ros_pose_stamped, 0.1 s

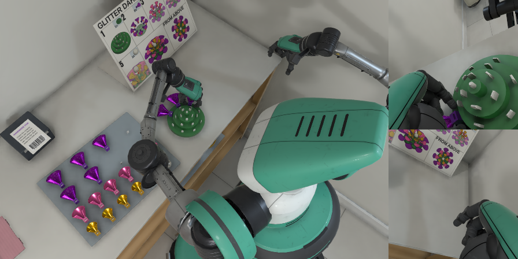R 387 -332 1032, -1 -1 -100, 100 -1 -1, 52, tips 15 1 125, 15 92 126, 6 43 74, -10 40 66, -22 39 59. L 513 -61 830, 5 -5 -100, 76 65 0, 14, tips 15 -27 124, 15 -68 125, 7 -44 69, -10 -40 63, -21 -39 57. Camera 27 384 1938, 31 -32 -89, -59 -80 8
right_pose: {position: {x: 0.3875, y: -0.3315, z: 1.0324}, orientation: {x: -0.710, y: -0.705, z: 0.006, w: 0.001}}
right_gripper: {position: 0.0516}
right_thumb: {thumb_x: 0.0146, thumb_y: 0.0012, thumb_z: 0.1248}
right_index: {index_x: 0.0150, index_y: 0.0922, index_z: 0.1259}
right_middle: {middle_x: 0.0062, middle_y: 0.0435, middle_z: 0.0745}
right_ring: {ring_x: -0.0098, ring_y: 0.0402, ring_z: 0.0659}
right_little: {little_x: -0.0215, little_y: 0.0393, little_z: 0.0595}
left_pose: {position: {x: 0.5131, y: -0.0608, z: 0.8301}, orientation: {x: 0.419, y: 0.907, z: -0.013, w: 0.034}}
left_gripper: {position: 0.0138}
left_thumb: {thumb_x: 0.0145, thumb_y: -0.0270, thumb_z: 0.1241}
left_index: {index_x: 0.0148, index_y: -0.0675, index_z: 0.1247}
left_middle: {middle_x: 0.0068, middle_y: -0.0441, middle_z: 0.0689}
left_ring: {ring_x: -0.0096, ring_y: -0.0405, ring_z: 0.0630}
left_little: {little_x: -0.0214, little_y: -0.0393, little_z: 0.0566}

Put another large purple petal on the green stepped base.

right_pose: {position: {x: 0.3876, y: -0.3314, z: 1.0324}, orientation: {x: -0.710, y: -0.705, z: 0.006, w: 0.001}}
right_thumb: {thumb_x: 0.0153, thumb_y: 0.0010, thumb_z: 0.1241}
right_index: {index_x: 0.0149, index_y: 0.0923, index_z: 0.1259}
right_middle: {middle_x: 0.0063, middle_y: 0.0435, middle_z: 0.0746}
right_ring: {ring_x: -0.0099, ring_y: 0.0403, ring_z: 0.0664}
right_little: {little_x: -0.0212, little_y: 0.0391, little_z: 0.0599}
left_pose: {position: {x: 0.5128, y: -0.0600, z: 0.8377}, orientation: {x: 0.419, y: 0.907, z: -0.013, w: 0.033}}
left_gripper: {position: 0.0145}
left_thumb: {thumb_x: 0.0145, thumb_y: -0.0280, thumb_z: 0.1241}
left_index: {index_x: 0.0145, index_y: -0.0690, index_z: 0.1249}
left_middle: {middle_x: 0.0058, middle_y: -0.0431, middle_z: 0.0739}
left_ring: {ring_x: -0.0096, ring_y: -0.0404, ring_z: 0.0660}
left_little: {little_x: -0.0214, little_y: -0.0393, little_z: 0.0596}
